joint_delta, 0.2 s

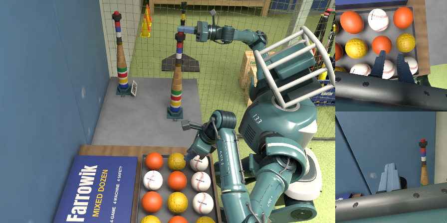R joints 144 75 -105 127 -131 51 65, 479 -275 502, 99 13 5, 13 -99 0, 0. L joints 110 69 -65 132 104 -103 58, 343 250 294, 42 -6 -91, -13 -99 0, 24. Torso joints 199. Base. Camera 305 870 1030, 14 -74 -66, -98 -21 2

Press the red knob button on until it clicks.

R507492504496549523484540 L502496500496501497500500 T499 B500500500
